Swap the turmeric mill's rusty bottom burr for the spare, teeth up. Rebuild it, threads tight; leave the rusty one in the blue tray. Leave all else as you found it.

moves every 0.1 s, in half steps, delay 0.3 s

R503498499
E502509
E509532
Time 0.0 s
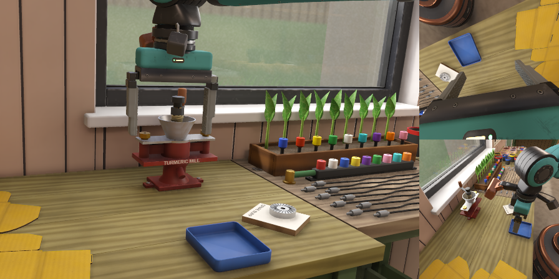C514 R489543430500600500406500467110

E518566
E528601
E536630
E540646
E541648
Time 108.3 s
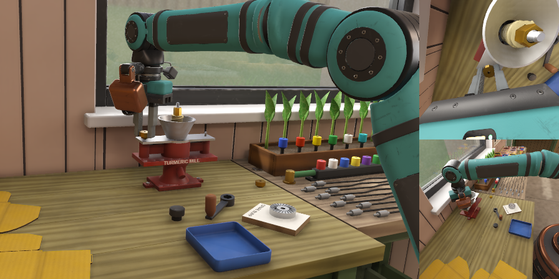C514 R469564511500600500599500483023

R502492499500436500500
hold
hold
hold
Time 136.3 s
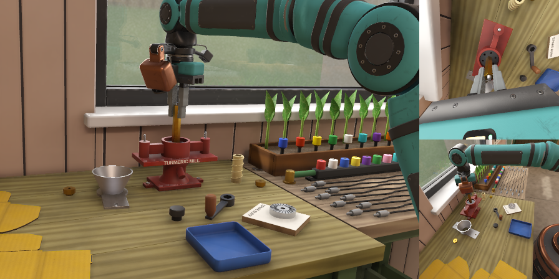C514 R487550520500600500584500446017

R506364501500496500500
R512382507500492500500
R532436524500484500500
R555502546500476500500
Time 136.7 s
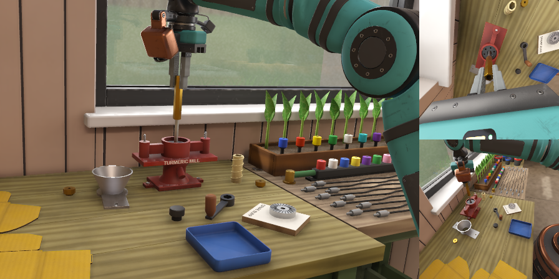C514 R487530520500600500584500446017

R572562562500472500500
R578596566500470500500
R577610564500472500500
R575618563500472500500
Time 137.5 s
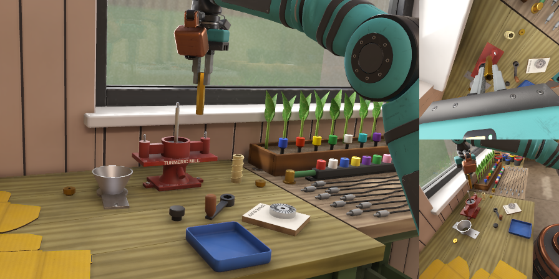C514 R503539535500600500595500467017

R547626538502480500500
R535616527502482500500
R521592516500488500500
R512568508
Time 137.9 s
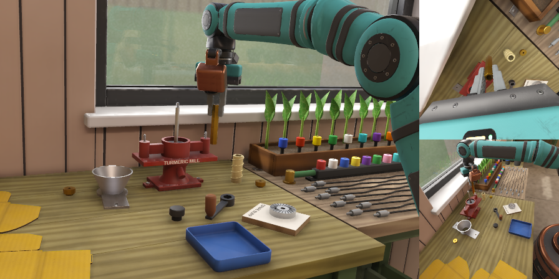C514 R512560544500600500598500480017

R504538501
hold
R502502498
hold
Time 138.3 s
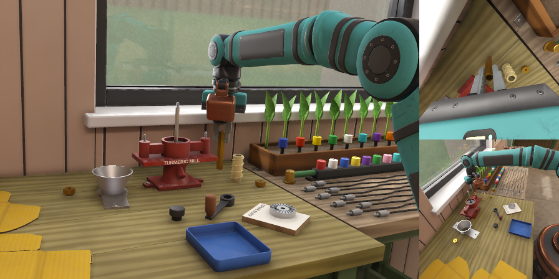C514 R516575547500600500599500486017

hold
R502498498500500500540
R502500498500500500540
R502498498500500500540
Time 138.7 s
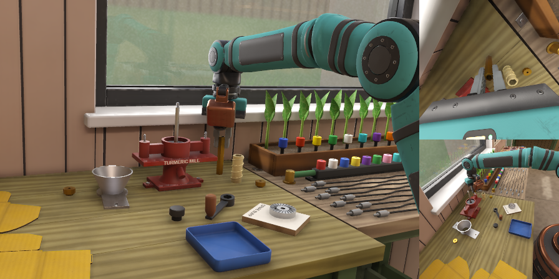C514 R516576547500600500599500486017

R502498498500500500539
hold
hold
R502484500
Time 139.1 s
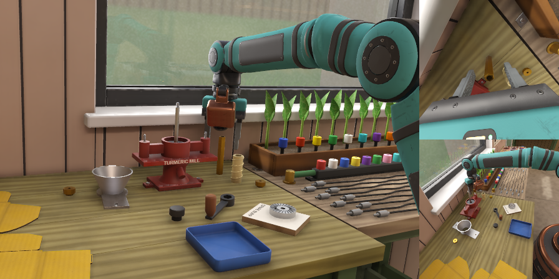C514 R516576546500600500599500486086

R502462500
R500430498502500500500
R497398496506502499500
R486380484510506499500
R468374470518510498500
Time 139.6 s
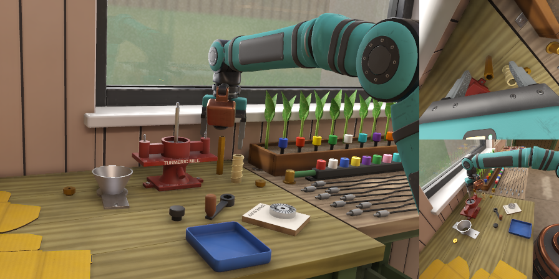C514 R516574547500600500599500486086

R448380451524514497500
R433388436529516493500
R424396426531518492500
R417408421533518491500
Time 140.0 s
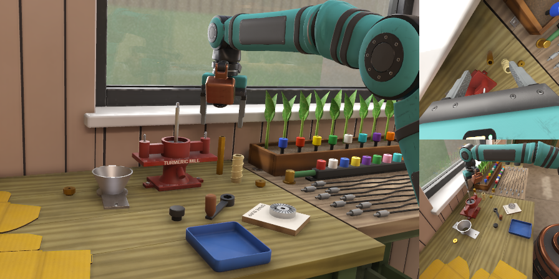C514 R513557544501600506599500483086

R414420419533520492500
R412434415535520491500
R421462420533520491500
R436502436531518490500
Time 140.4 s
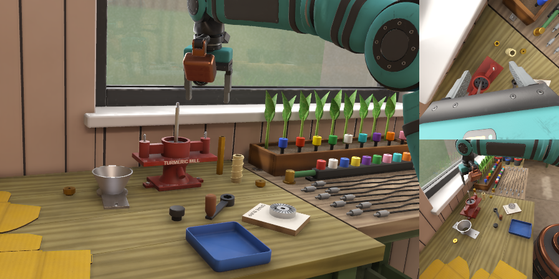C514 R501541533507597522597499474086

R458546458523514492500
R479586478
R492612490
R500626496
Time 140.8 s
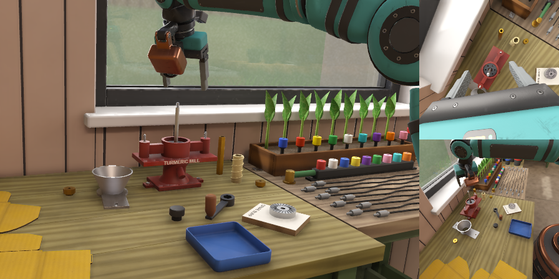C514 R488536522515592537593500464086

R503626497
R504618498
R504600498
R504578498
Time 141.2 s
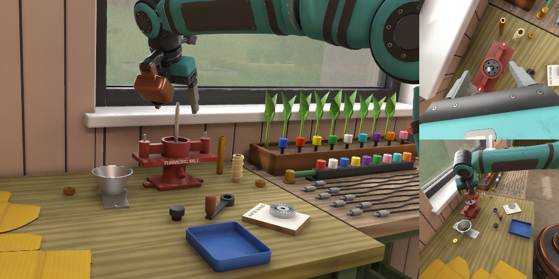C514 R486553520517590540592500461086

R504552498
hold
R502510499
hold
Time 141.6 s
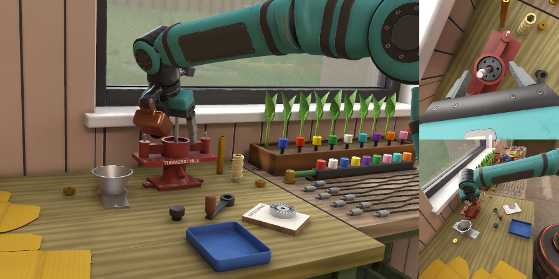C514 R487569520517590540592500461086

hold
hold
R501496497500500500460
R501496497500500500460
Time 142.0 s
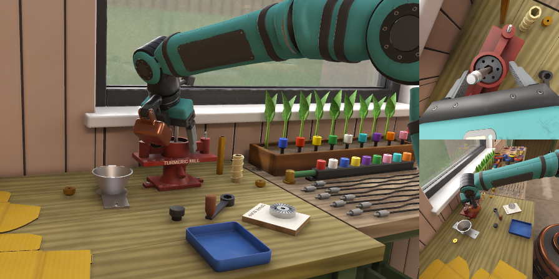C514 R487572520517590540592500461086

R502496499500500500460
R504496498500500500490
R504492498500500500490
R504474498500500500490
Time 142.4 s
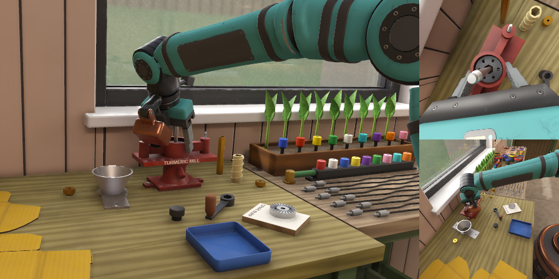C514 R486572520517590540592500461069

R502450499
R502414499
R501386497
R503368497
R503362497
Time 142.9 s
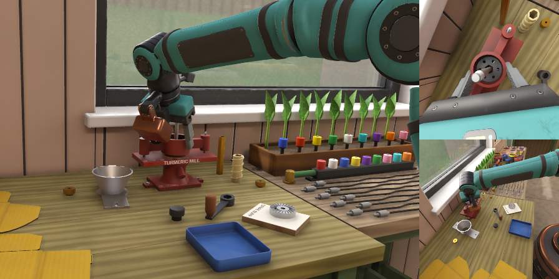C514 R486567520517590540592499462069

R504362498
R503368497
R507388480502494499500
R511418459502488499500
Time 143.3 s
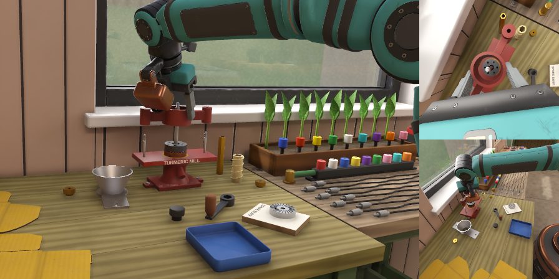C514 R486547520517590540592499462069

R520468427502480499500
R525514404501478502500
R526562397501478502500
R527590401500480500500
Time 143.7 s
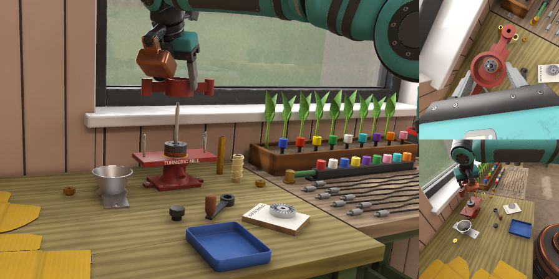C514 R488533515515590541594499466069

R523612414500482500500
R521622428498484501500
R517630441498486500500
R514632452500490500500
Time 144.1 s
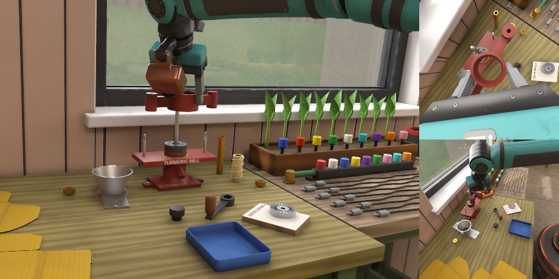C514 R491545500510590543597500477069

R511636463500492500500
R509636472500492500500
R507626481
R506610487
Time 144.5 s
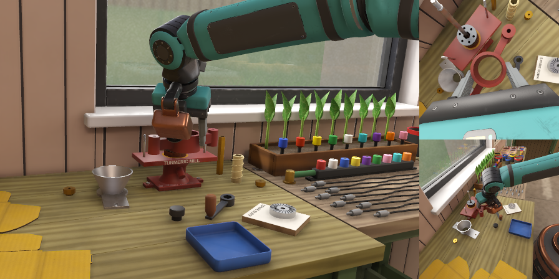C514 R493567492508590543599500484069

R503584492500498500500
R503560495
R503534495
hold
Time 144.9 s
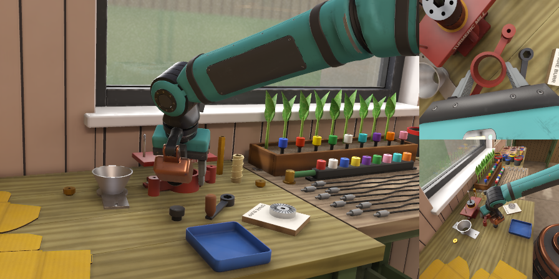C514 R494586490506590543599500486069

R502500498
hold
hold
R502498500500500500517
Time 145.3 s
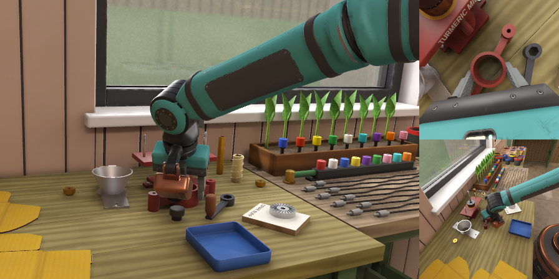C514 R494590490506590543599500486069

hold
hold
hold
R502486500
R502466500
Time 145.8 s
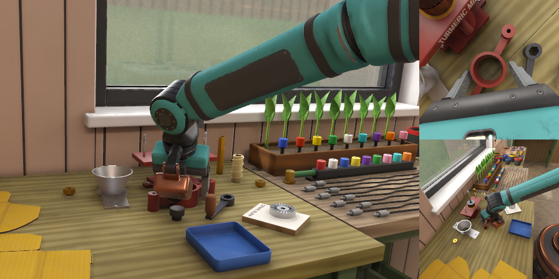C514 R494590490506590543599499486086

R502434502
R501402506500502500500
R498380516500506500500
R495368533500510500500
R489368550500514500500
